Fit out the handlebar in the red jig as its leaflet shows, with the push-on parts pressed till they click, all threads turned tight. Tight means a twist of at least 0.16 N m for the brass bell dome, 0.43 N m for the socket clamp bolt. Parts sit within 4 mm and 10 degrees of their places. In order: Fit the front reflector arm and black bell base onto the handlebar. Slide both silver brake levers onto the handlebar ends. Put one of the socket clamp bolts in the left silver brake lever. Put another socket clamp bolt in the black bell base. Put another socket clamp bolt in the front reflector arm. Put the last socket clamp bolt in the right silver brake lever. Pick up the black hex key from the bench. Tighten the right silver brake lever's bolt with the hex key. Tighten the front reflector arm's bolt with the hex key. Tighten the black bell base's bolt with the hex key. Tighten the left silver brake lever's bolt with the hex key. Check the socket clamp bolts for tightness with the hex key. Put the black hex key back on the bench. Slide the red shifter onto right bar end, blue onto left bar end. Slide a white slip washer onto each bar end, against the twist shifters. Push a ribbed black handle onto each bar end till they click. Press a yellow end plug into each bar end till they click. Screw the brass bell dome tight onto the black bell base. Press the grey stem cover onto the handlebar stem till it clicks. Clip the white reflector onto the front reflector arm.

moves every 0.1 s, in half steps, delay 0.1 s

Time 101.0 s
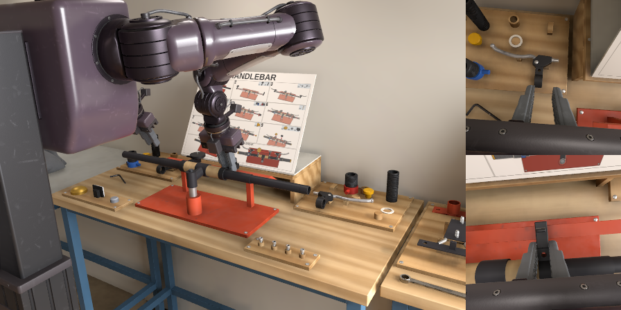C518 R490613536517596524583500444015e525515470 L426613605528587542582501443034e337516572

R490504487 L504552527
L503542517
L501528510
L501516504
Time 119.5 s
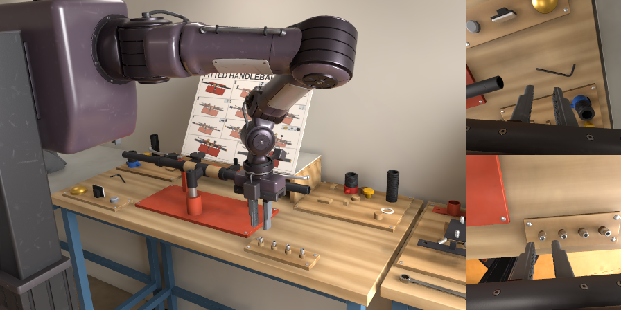C518 R507627479500600500583500444023e528522413 L395608601499600496433502574026e330515569

L493518507497420503500e538512519
L494520506497420503500e538516519
L496518507497420503500e538516519
L494518506497422503500e537516517
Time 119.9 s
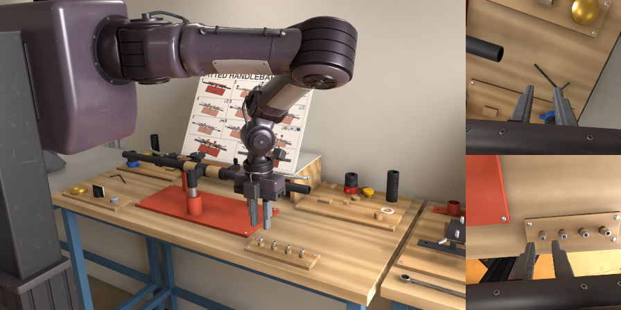C518 R507627479500600500583500444023e528522413 L394612603500600493402502522026e331517570

L494524506499424501500e534518515
L493542510499436501500e541524522
L493556515499454501500e551530523
L494558514500474500500e552526522
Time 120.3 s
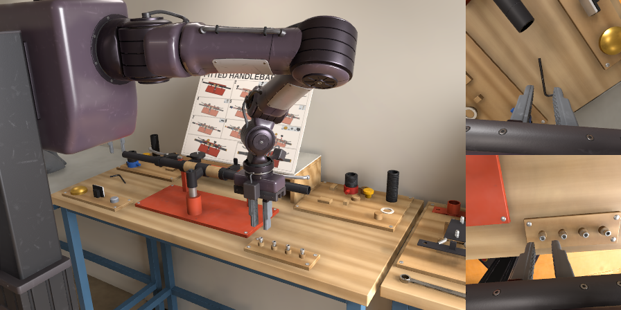C518 R507627478500600500583500444023e528522413 L393619605502600492404500470026e333521571

L493550510500490500500
L494536506
L494522500
L497508497
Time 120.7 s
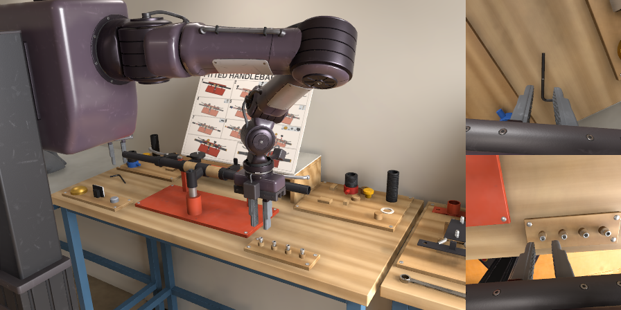C518 R507627479500600500583500444023e528522413 L393629608503600491407499463026e335524572

hold
hold
L497502497
hold
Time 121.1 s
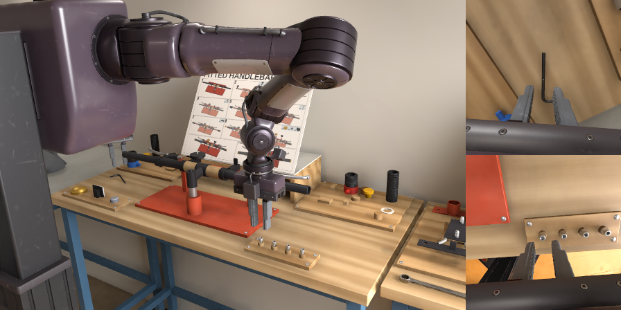C518 R507627479500600500583500444023e528522413 L393630608503600492407500463026e335524572

hold
R500512497 L496500496
R500522497
R499532496
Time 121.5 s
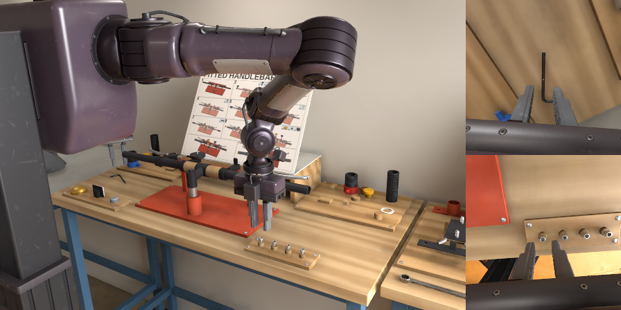C518 R507629479500600500583500444023e528523415 L393630608503600492407500463026e335524572

R499538496
R499532496
R500520497500502500500
R500510497
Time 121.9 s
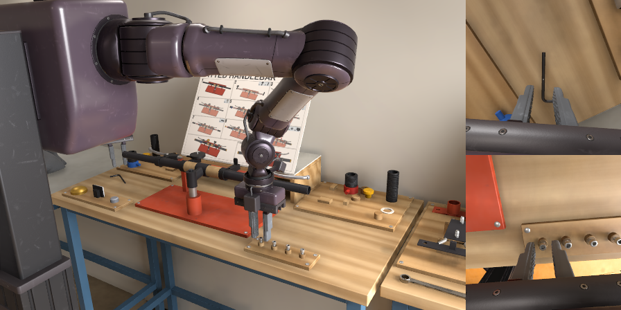C518 R507636479500600500583500444023e529524418 L393630608503600492407500463026e335524572

R499504496
hold
R499502496500500500477
hold
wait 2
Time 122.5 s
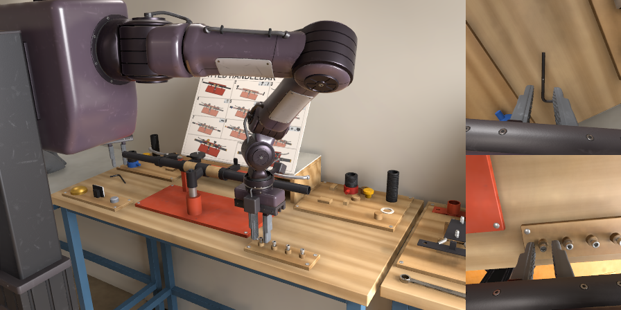C518 R507636479500600500583500444023e529524418 L393630608503600492407500463026e335524572

hold
hold
hold
hold
R501490496
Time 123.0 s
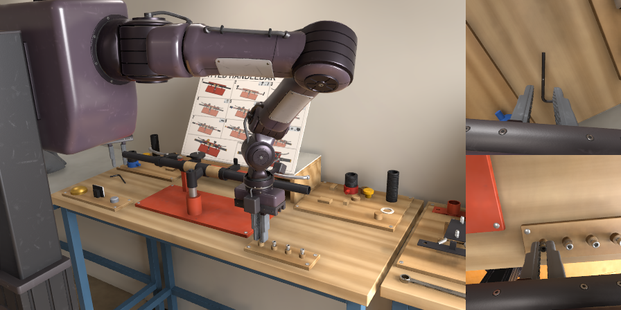C518 R507636479500600500583500444008e529524418 L393630608503600492407500463026e335524572

R500478497
R496458499
R493440504
R480430522
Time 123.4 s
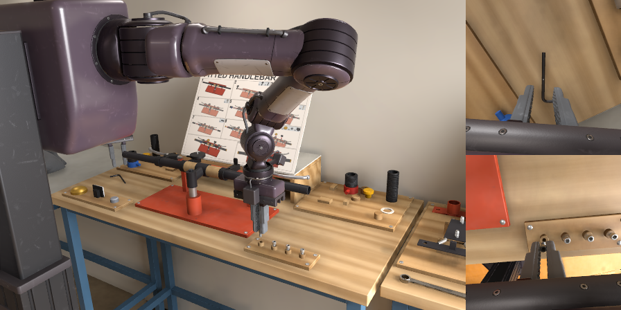C518 R507629480500600500583500444008e528523416 L393630608503600492407500463026e335524572

R467428543
R457428559
R451430567
R443440573e510458636
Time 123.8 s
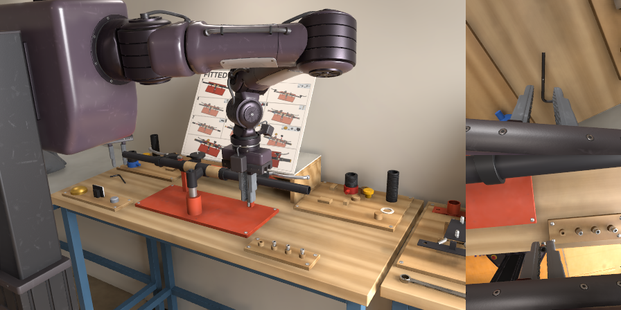C518 R500613490500600500583500444008e531520424 L393630608503600492407500463026e335524572

R437454576e497442646
R434470581e484450644
R430486583e470464641
R428492584e456474638
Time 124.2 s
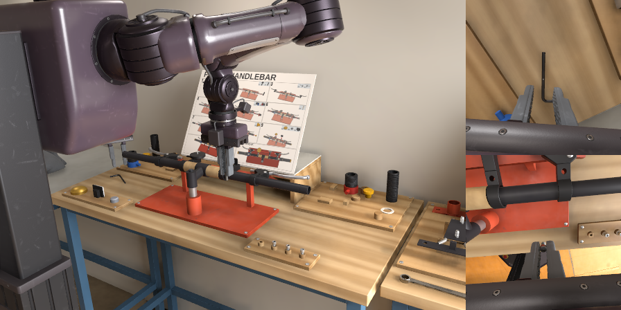C518 R485603511500600499582500443008e529507457 L393630608503600492407500463026e335524572

R428492587e449484625
R427494585e445500612
R428494581e438506602
R428494581e427494597
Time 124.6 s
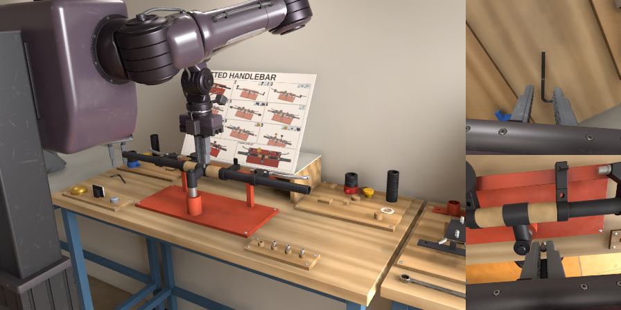C518 R469602531500600499583499443008e517504481 L393630609503600492407500463026e335524572

R428494581e417486589
R430492583e414494581
R430492583
R433492580
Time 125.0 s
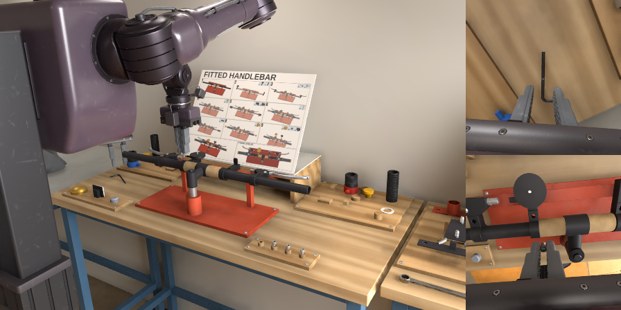C518 R454600550500600499583499444008e500502498 L393630609503600492407500463026e335524572

R438494574
R444500563
R451508550
R471522531
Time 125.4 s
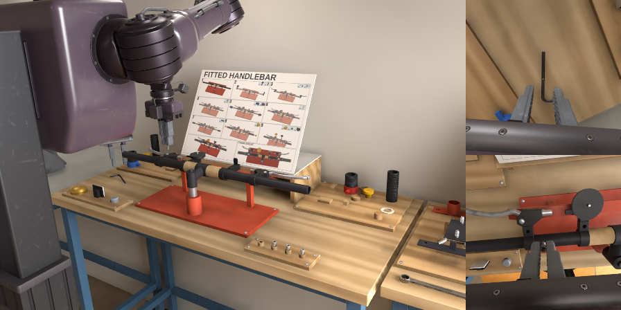C518 R442599564500600499583500444008e487503506 L393630609503600492407500463026e335524572

R487534513
R496532501
R499520496
R502510493
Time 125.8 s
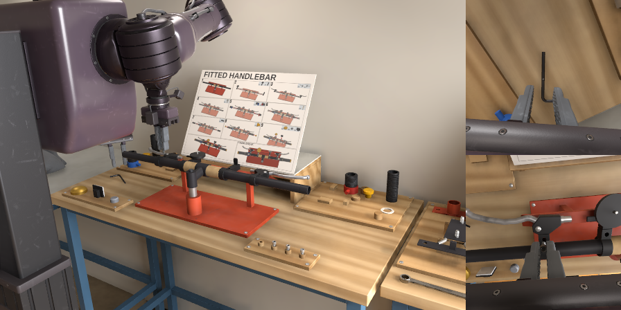C518 R439605569500600500583500444008e480508510 L393630608503600492407500463026e335524572

hold
hold
R502506493
R503512492
R503514492
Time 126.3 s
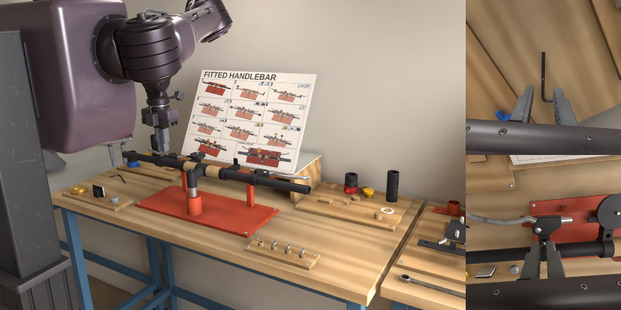C518 R439606569500600500583500444008e480509510 L393630608503600492407500463026e335524572

R502510493
R500506494
hold
hold
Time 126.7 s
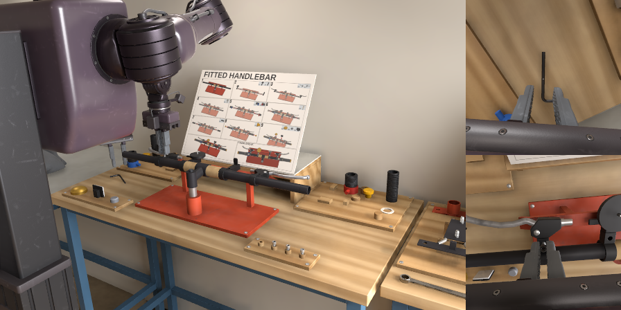C518 R440608569500600500583500444008e480510510 L393630608503600492407500463026e335524572

R500504492
R502508493
R502510493
R499510493500500500510
hold
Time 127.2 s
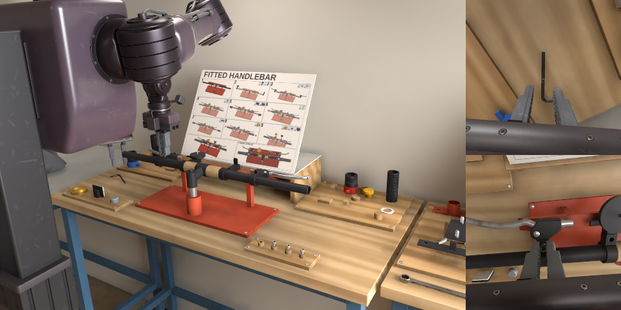C518 R440609569500600500583500444008e480510510 L393630608503600492407500463026e335524572

hold
hold
hold
R502502493
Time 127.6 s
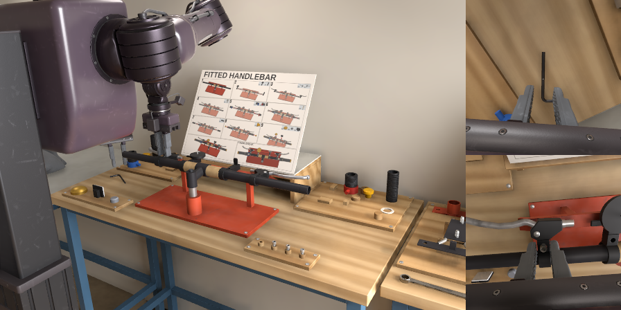C518 R440610569500600500583500444018e480511510 L393630609503600492407500463026e335524572

hold
hold
hold
R502490493
R503476492
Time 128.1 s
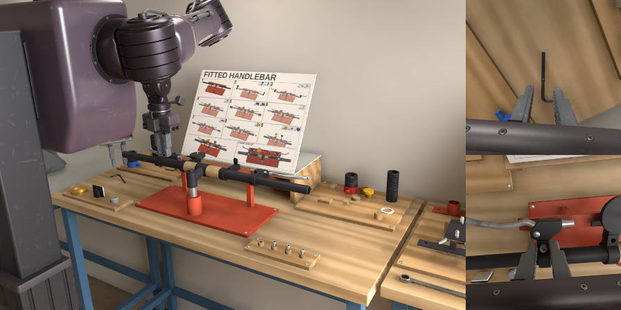C518 R440609569500600500583500444018e480510510 L393630608503600492407500463026e335524572

R507464485
R517460472
R535474452
R552492436e551488475
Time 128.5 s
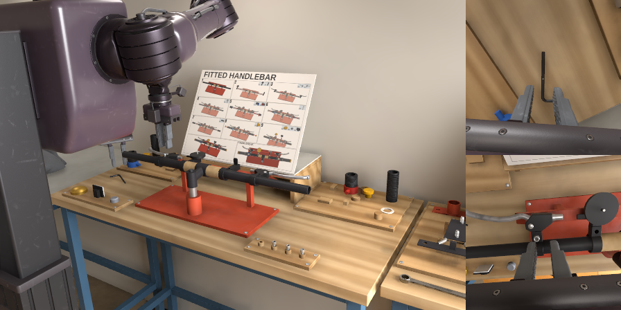C518 R444601564500600500583500444018e487505507 L392630609503600492407500463026e335524572

R565504420e566492464
R573506412
R575506405
R576504403
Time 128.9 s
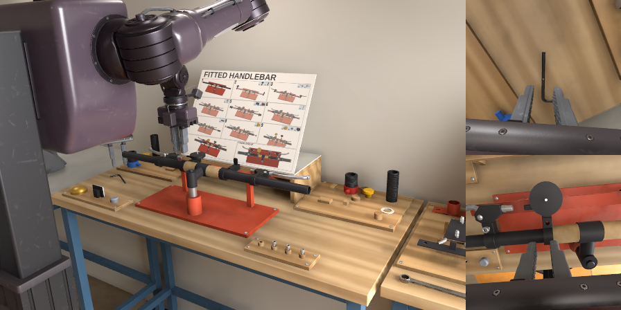C518 R459602546500600501583500444018e506502494 L393630608503600492407500463026e335524572

R575504405
R576504406
R576504406e555500419
R576506406e548502414
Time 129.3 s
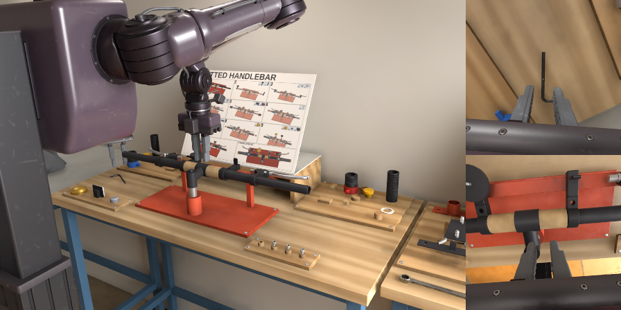C518 R476602525500600500583500444018e521501474 L393630608503600492407500463026e335524572

R576504406e542506406
R575504405e537508397
R576504406
R578506405
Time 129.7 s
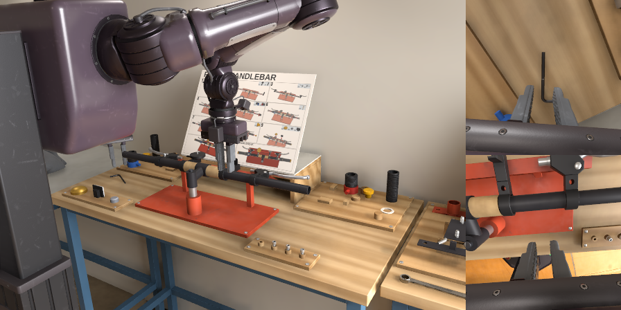C518 R492603505500600500583500444018e530503447 L393630608503600492407500463026e335524572

R575510405
R573518406499500499505
R563540410
R552560419e488556431
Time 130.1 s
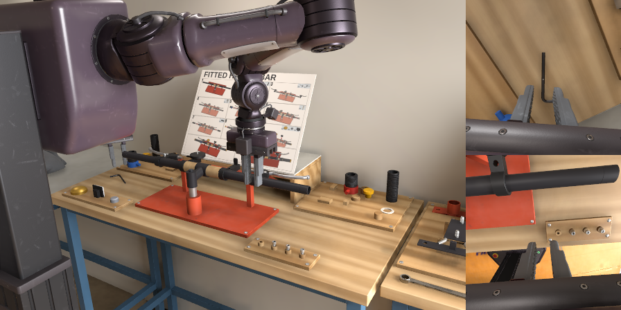C518 R506606488500600501583501444018e530510423 L393630608503600492407500463026e335524572

R540570435e492546463
R526570452e499524493
R517562469e507510516
R510550479
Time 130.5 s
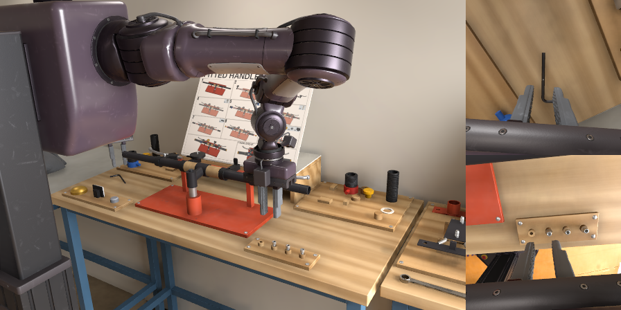C518 R514622475500600500583500444023e524522406 L393630608503600492407500463026e335525572

R506534486
R502520490
R500508494
hold
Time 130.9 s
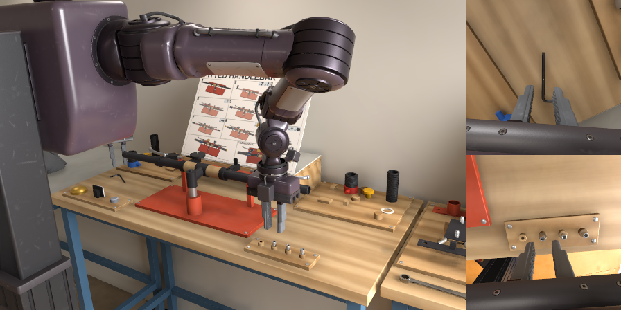C518 R515627474500600500583500444023e524522406 L393630608503600492407500463026e335525572

hold
R499512496
R499522496
R499532496
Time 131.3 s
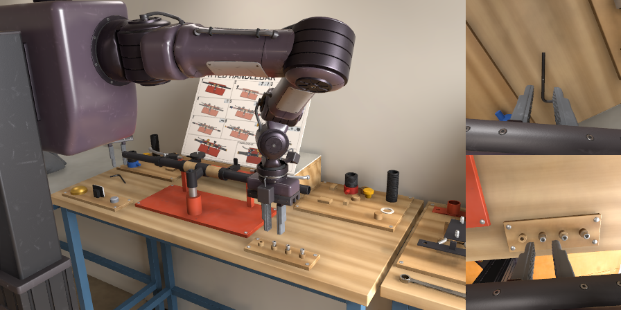C518 R515629474500600500583500444023e525522407 L393630608503600492407500463026e335525572

R499538496e519510545
R499532496e518512541
R497520494e516506540
R499508496
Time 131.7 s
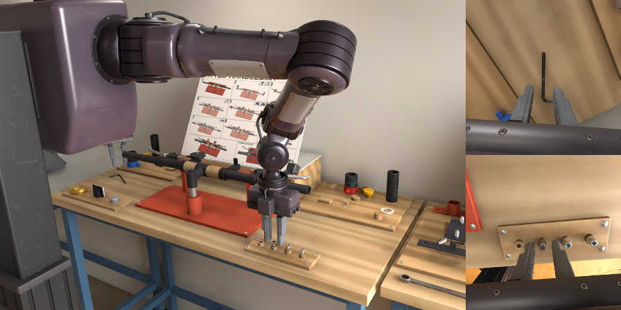C518 R515636474500600500583500444023e526524410 L393630608503600492407500463026e335524572

R499504496
hold
R500502497500500500477
hold
R499500496
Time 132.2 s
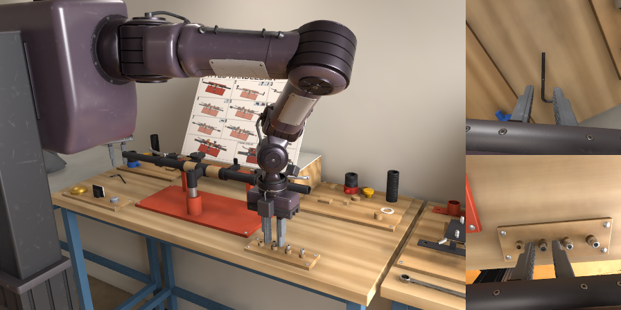C518 R515636474500600500583500444023e526524410 L393630608503600492407500463026e335524572

hold
hold
hold
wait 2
R500492494
